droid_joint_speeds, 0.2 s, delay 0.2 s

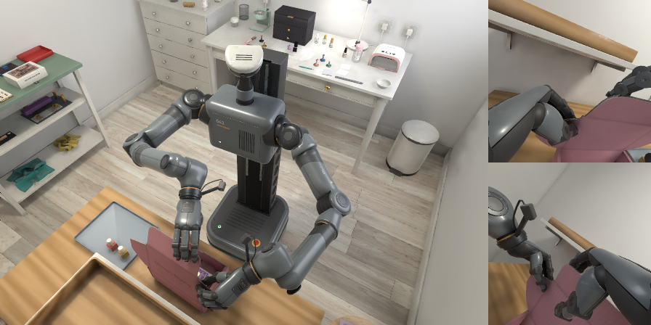R joints 77 31 -42 93 -148 65 -134, 634 133 255, 52 25 -82, 74 34 58, 64, tips 16 7 124, 28 90 125, 6 87 125, -16 87 121. L joints 42 59 -23 77 -77 45 -156, 695 189 187, 13 -82 -56, -99 -9 -10, 0, tips 17 -35 124, 24 -51 123, 6 -53 124, -13 -56 121. Torso joints 506. Base. Camera 929 439 1047, -60 -30 -74, -45 89 0

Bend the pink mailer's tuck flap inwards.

[-0.09, -0.14, -0.13, 0.20, -0.45, 0.34, 0.36, 0.35, 0.000, 0.000, 0.000, -0.004, -0.006, -0.002, 0.000, 0.000, 0.000, 0.000, 0.000, 0.000, -0.01, 0.00, 0.00, 0.00, 0.00, 0.00, 0.00, 1.00, 0.000, 0.000, 0.000, 0.000, 0.000, 0.000, 0.000, 0.000, 0.000, -0.001, 0.008, -0.006, 0.002, 0.000, 0.000, 0.00]
